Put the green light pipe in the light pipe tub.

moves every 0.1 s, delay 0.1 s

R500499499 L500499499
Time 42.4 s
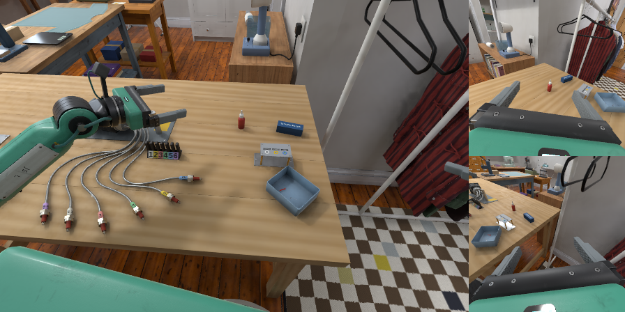C548 R616582332457539582579473555110e628630226 L457584375577521560560509420110e352601281

hold
R500500499 L500500499
Re496498498 Le501497498
Re494496496 Le501494497
Re493494495 Le501492496
Re492494494 Le502493496
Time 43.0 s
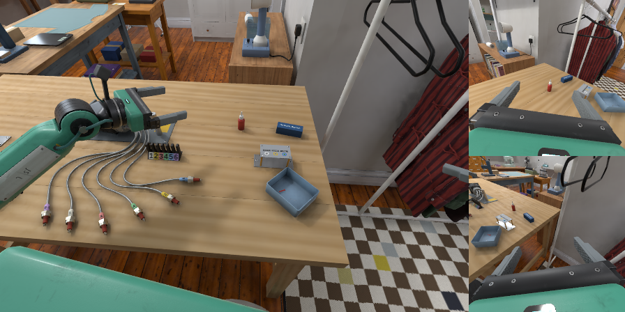C548 R617584332457539582579473555110e626631225 L457586375577521560560509421110e352602280

R500500499e491492494 L500500499e502491495
Re490491493 Le502489495
Re489490492 Le502487494
Re489488492 Le502486494
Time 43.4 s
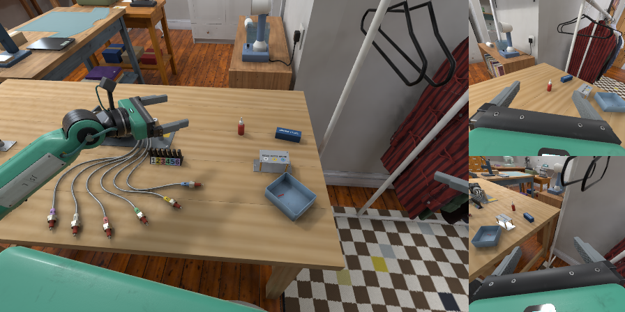C548 R617591332457539582579473555110e623635223 L458593375577521560560509420110e353605278

Re488487492 Le502486494
R499500499e488487492 Le503486495
Re489486492 Le503486495
Re489486492 Le503485495
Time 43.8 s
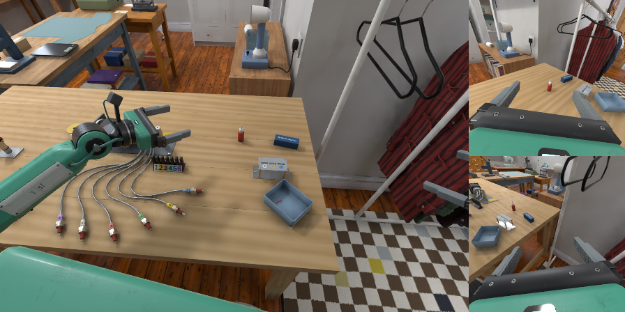C548 R617600332457539582579473555110e618638219 L458602375577521560560509421110e354607275

Re489486493 Le503485496
Re489486493 Le503485496
R499499498e489485493 Le503485496
Re490485494 Le503486497
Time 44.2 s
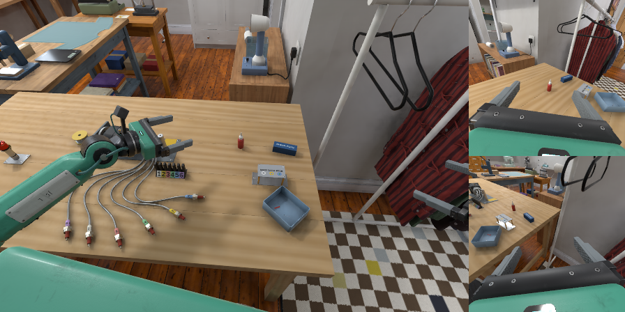C548 R617609332457539582579473555110e613641216 L458611375577521560560509421110e355610273

Re492487495 Le503488497
Re493489497 Le503491498
Re495491498 Le503493499
Re496493498 L500498499e502494499
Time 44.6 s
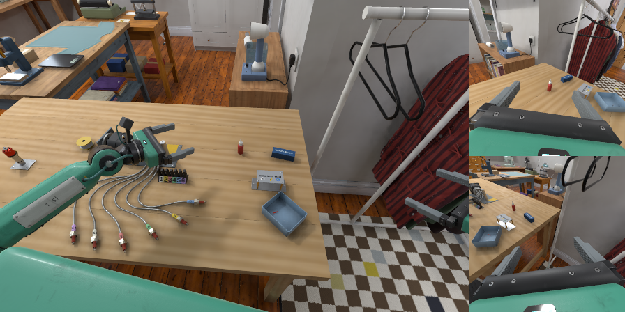C548 R617617332457539582579473555110e609643213 L457619375577521561560509421110e356612271

Le502496500
R500498499
hold
hold
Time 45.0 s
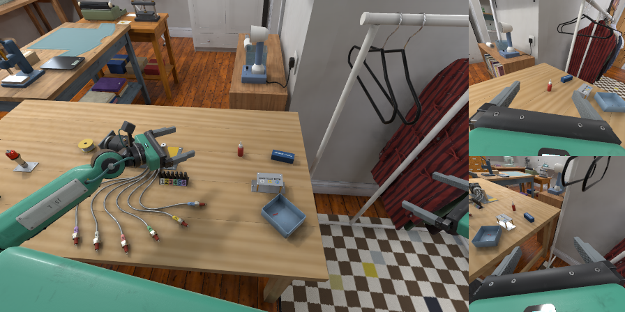C548 R617619332457539582579473555110e608644213 L458621375577521561560509421110e356613271

R500499499
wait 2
R490501504500496501484 L512500496498504502481
R479503509499491502469 L526503492496507504462
R469506515498487503500 L540506489494511507500
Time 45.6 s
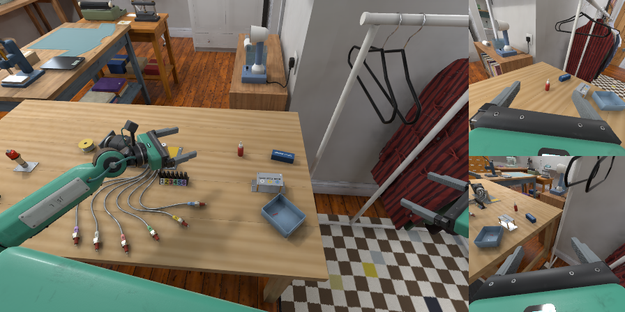C548 R614620334454539580577473558089e608644214 L461621375579524557557509418097e357613272

R462509518498484504484 L549508486492513509466
R459512519498483504500e499500530 L552510484492514510500
R459513519497482504484e497500533 L553512483493515511481
R459513519497482503500e497500535 L552514483493515511500
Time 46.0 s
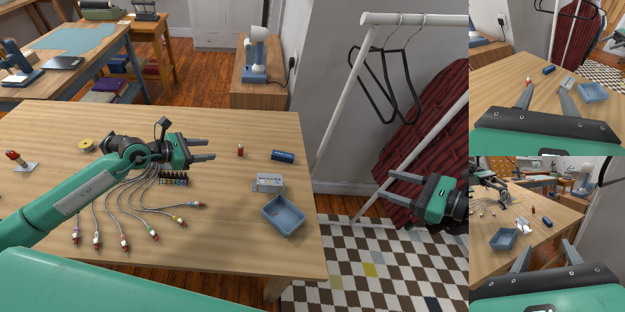C548 R598625341435538565563480575053e609644223 L481626369583539538540505408042e366619285

R460515519497482503485e497499536 L552517483494515511481
R460516518497483503500e495499537 L550521484495515512500
R460517518496483502484e492498538 L548524486495514512500
R461519518496482502500e490496540 L540525489496512511500
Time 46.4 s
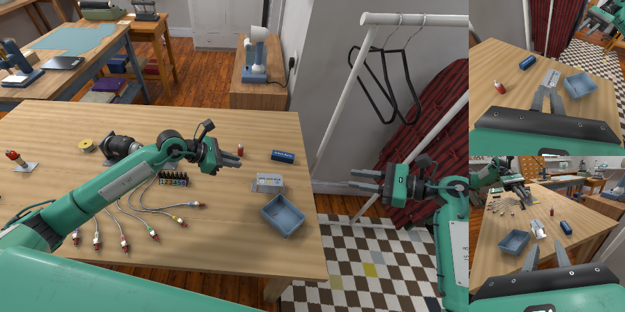C549 R580632349418538544542487590021e607644238 L503635362581556516518502402014e382624300

R462520517496482502484e489495541 L531523493498510509500
R462521516496483501500e487494541 L522519495499506505500
R462522516496483501500e485492542 L514515497
R463524514496483501500e483490543 L506508498
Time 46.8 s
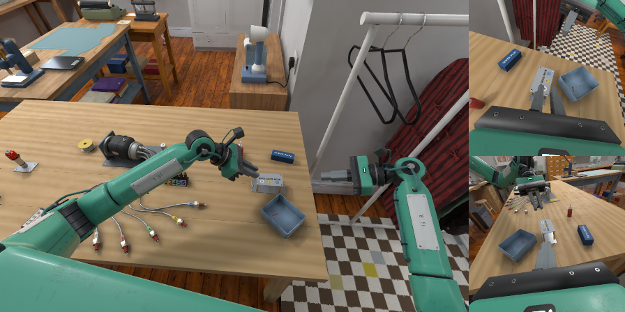C549 R564642357409537519518493598000e602642254 L516644360576565505506500400014e396627309

R465526513496483500500e482488542 L501503499
R469526510497486499500e482489535
R475523507497490499500
R482519502
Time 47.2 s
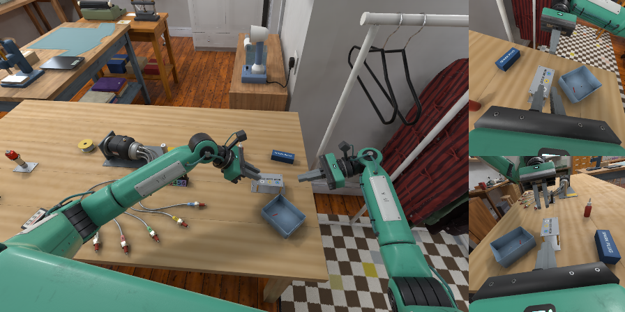C549 R550654362407537496495499600000e595638270 L517646360576565505506500400014e398628309

R488514500500499500500
R494509499
hold
hold
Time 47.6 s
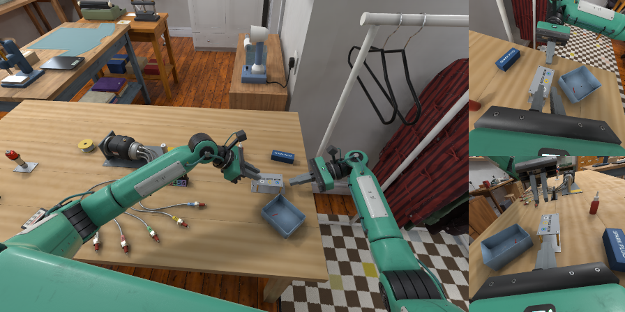C549 R546659363407537493493500600000e591638274 L517646360576564505506500400014e397628309

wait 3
R500498498 L501498498
hold
R500498498 L500498499
hold
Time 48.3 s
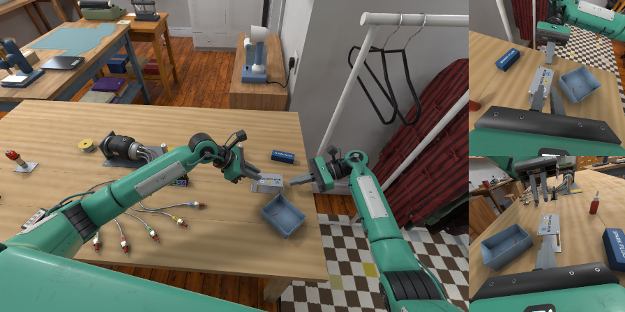C549 R546659363407537493493500600000e591638273 L517646359576564505506500400014e398628309

hold
R493506500 L509501499
R486513501500499500500 L519504499
R481513501 L527507499
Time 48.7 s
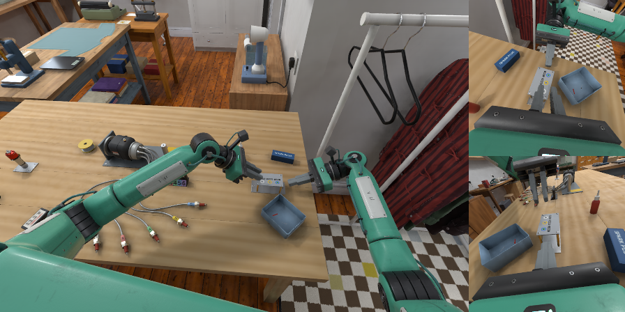C549 R544661363407537493493500600000e591638274 L520646360576564505506500400014e399628309

R481507500 L529509500
R482503497 L528509499
R485499497 L524510499
R491496498 L517510499
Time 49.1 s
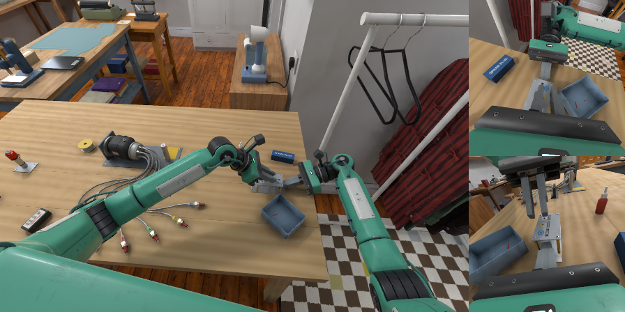C549 R536664363407537492492500600000e587639274 L531650360576564505506500400014e409631312

R497494499 L511507500
R500493499 L505505500
R500494499 L502503499
R500496499
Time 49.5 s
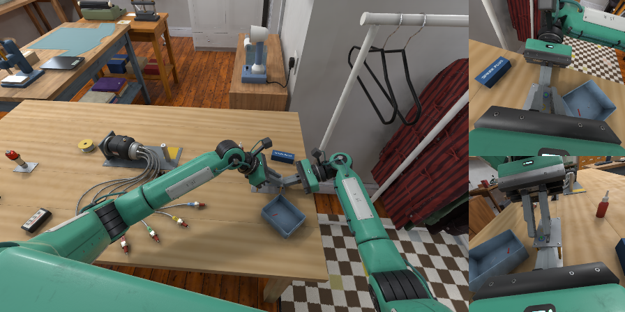C549 R535662363407537493492500600000e586639274 L536654360576564505506500400014e414632312

hold
L499499499
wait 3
L500499499500500500492
hold
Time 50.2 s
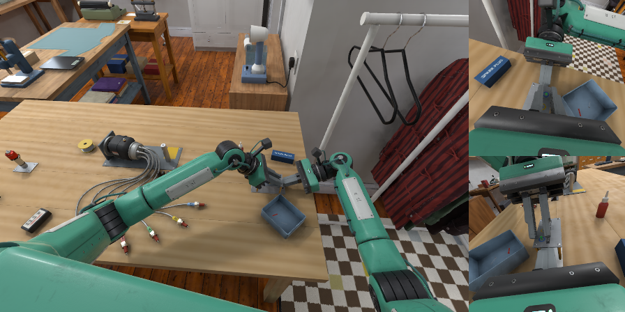C549 R535662363408537493492500600000e586639274 L535654360576564505506500400014e414632312

hold
hold
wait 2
L500495499500500500496
L500491499500500500497
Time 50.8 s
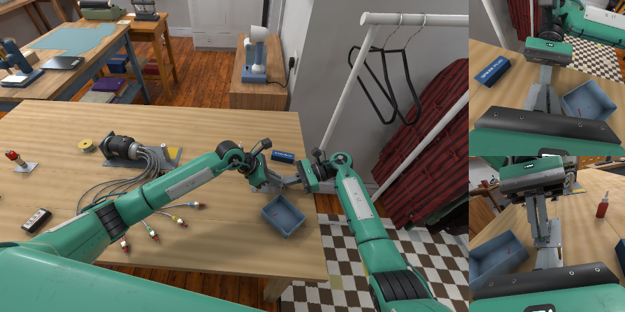C549 R535662363408537493492500600000e586639274 L535654360576564505506500400004e414632312

L500486499
R501498499 L500483498
R504500499 L501482492
R509503499 L504483484500500501500
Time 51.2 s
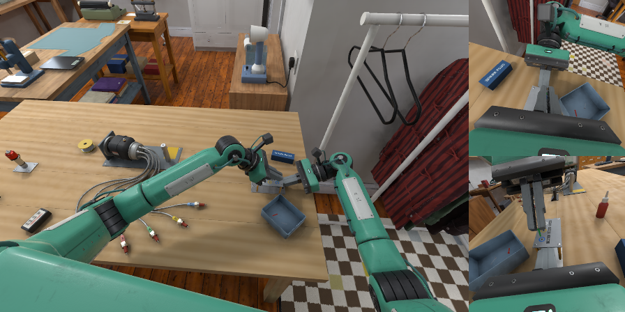C549 R535662363407537493492500600000e586639274 L536648360576565505506500400004e414631313

R517503500e503497503 L508487471
R523499501 L510493461500500501500
R528493501 L511500457500500501500
R530488501 L511505459500500502500
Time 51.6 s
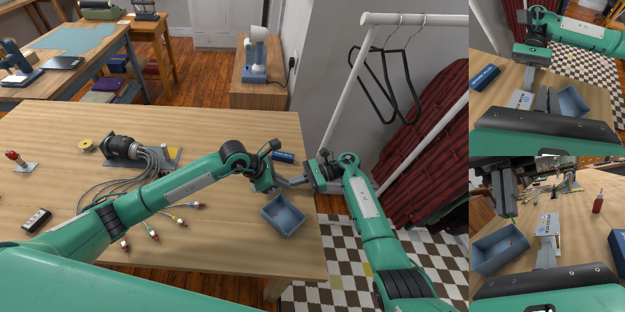C549 R543662364407537493492500600000e588638274 L539644347575565505507500400004e414632312

R530486501 L509509467
R526488501 L505510478
R519490501 L502506489
R512493500 L500502496
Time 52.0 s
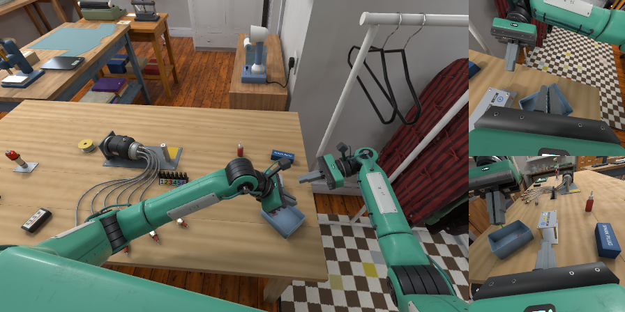C549 R555657365407537493492500600000e595635276 L542648335574567505506500400004e416637307

R506497500
hold
hold
hold
hold
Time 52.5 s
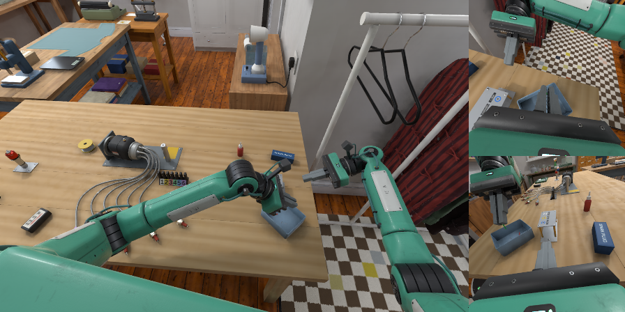C549 R557656365407537493492500600000e596634276 L542648335574567505506500400004e416637307

hold
hold
R499499499
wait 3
L500509499
L500519498
L501523497
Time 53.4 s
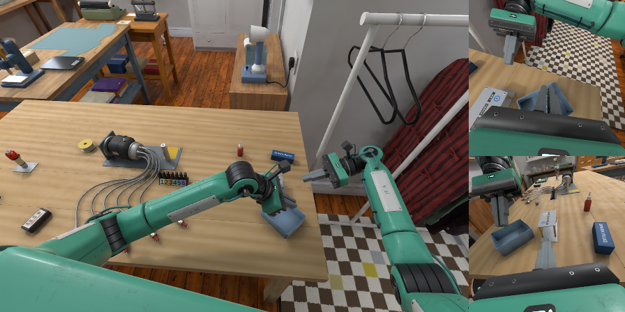C549 R557656365407537493492500600000e596634276 L542651335574567505506500400004e416637306

L501521498
L500519498
L499514499
L499509499
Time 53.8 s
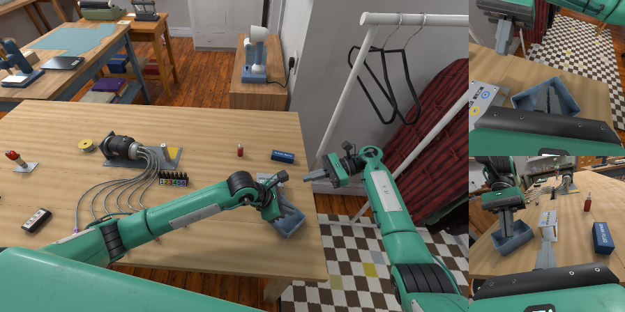C549 R557656365407537493492500600000e596634276 L543660334574567505506500400004e415639303

L499505499
hold
hold
hold
L500499499500500500513
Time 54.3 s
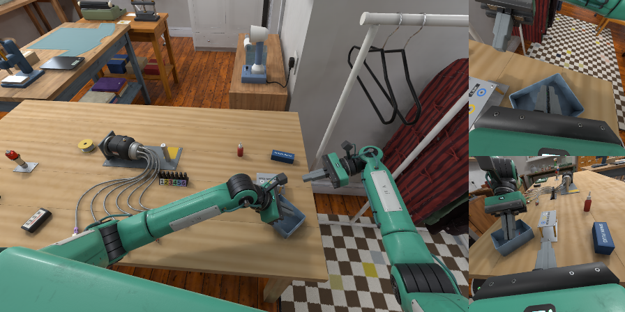C549 R557656365407537493492500600000e596634276 L543662334574567505506500400004e415640302

hold
hold
hold
L498495499
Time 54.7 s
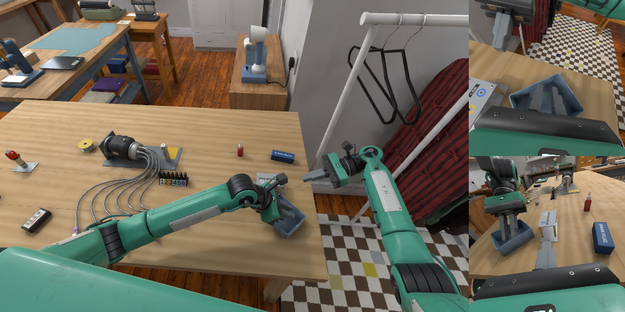C549 R557656365407537493492500600000e596634276 L543662334574567505506500400017e415640302

L495488499e499499502
L490477499e495496504
L485466498
L480460498500500499516
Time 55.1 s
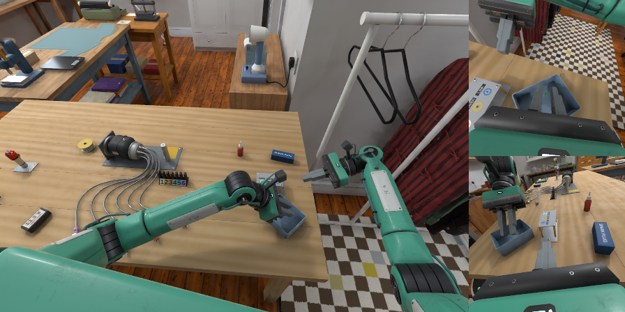C549 R557656365407537493492500600000e596634276 L541657334574567505506500400017e414639302

L475460498500500498500
L476465497500500498527
L480473498
L487483498
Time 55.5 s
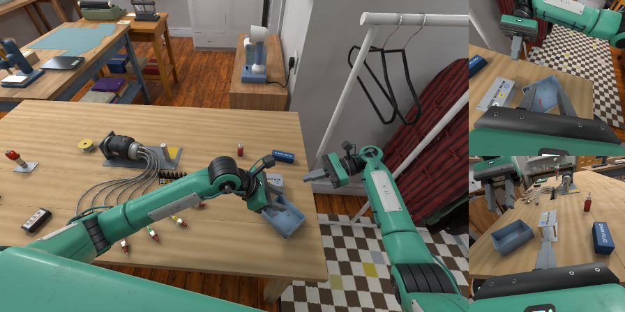C549 R557656365407537493492500600000e597634276 L531641334576565505507500400050e405635305

L494492499500501499500
hold
L500500499500500500500
hold
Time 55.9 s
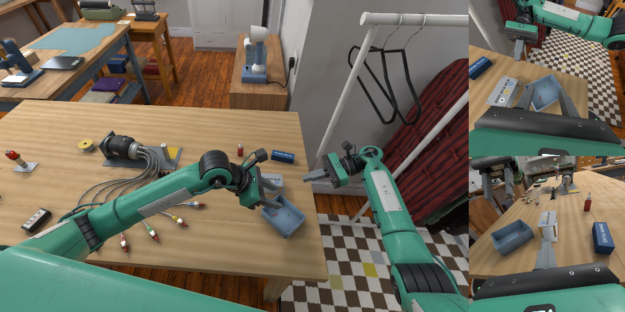C549 R557656365407537493492500600000e596634276 L528637333576564505506500400050e402633306

L500499499
R499499499500500500540
R500499499500500500540
R500499499500500500540
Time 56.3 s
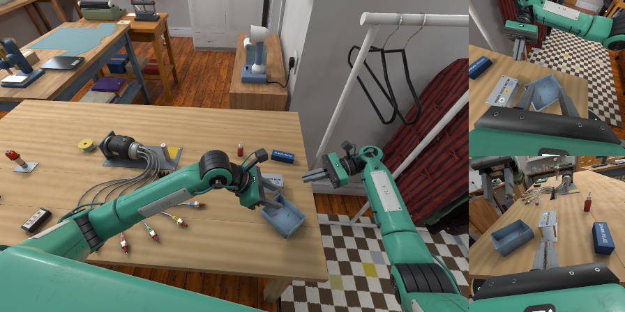C549 R557656365407537493492500600015e596634276 L528637333576565505506500400050e402633306

R500499499500500500524
hold
hold
hold
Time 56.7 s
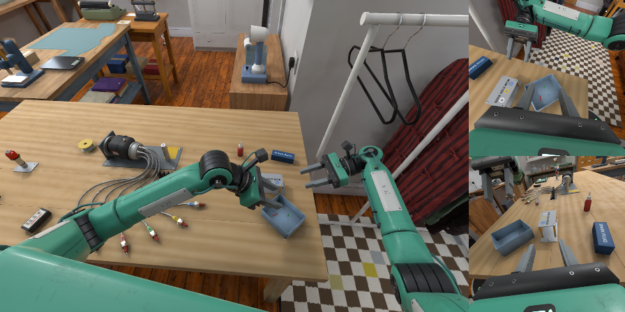C549 R557656365407537493492500600049e596633276 L528637333576565505506500400050e402633306

hold
hold
hold
hold
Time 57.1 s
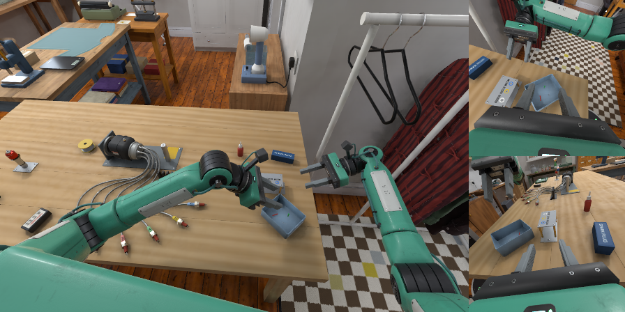C549 R557656365407537493492500600049e596633276 L528637333576565505506500400050e402633306

hold
hold
hold
hold
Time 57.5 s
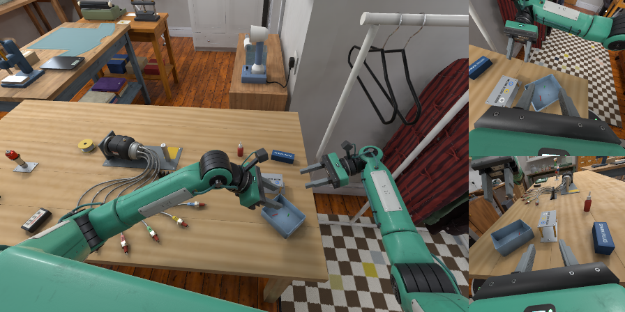C549 R557656365407537493492500600049e596633276 L528637333576565505506500400050e402633306

done
